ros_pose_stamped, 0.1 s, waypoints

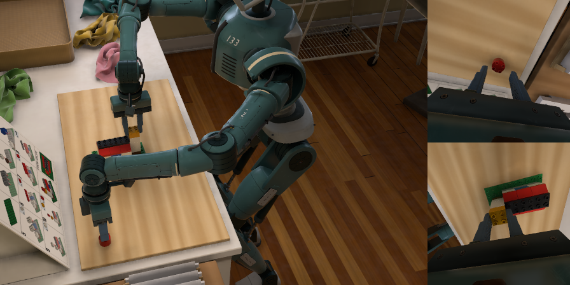R 428 80 916, 0 0 -100, 100 5 0, 31. L 566 403 868, 0 1 -100, -4 100 1, 47. Base. Camera 584 1429 2035, -22 -72 -66, -96 27 3
right_pose: {position: {x: 0.4277, y: 0.0797, z: 0.9160}, orientation: {x: 0.688, y: 0.726, z: -0.002, w: 0.000}}
right_gripper: {position: 0.0305}
left_pose: {position: {x: 0.5662, y: 0.4035, z: 0.8684}, orientation: {x: 0.021, y: -1.000, z: -0.006, w: 0.001}}
left_gripper: {position: 0.0465}
base: {forward: 0.0000, left: 0.0000, turn_left: 0.000}

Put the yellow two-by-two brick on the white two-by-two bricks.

right_pose: {position: {x: 0.4283, y: 0.0785, z: 0.9140}, orientation: {x: 0.689, y: 0.725, z: -0.006, w: 0.003}}
right_gripper: {position: 0.0175}
left_pose: {position: {x: 0.5649, y: 0.4030, z: 0.8534}, orientation: {x: 0.021, y: -1.000, z: -0.006, w: 0.002}}
base: {forward: 0.0006, left: -0.0001, turn_left: 0.001}
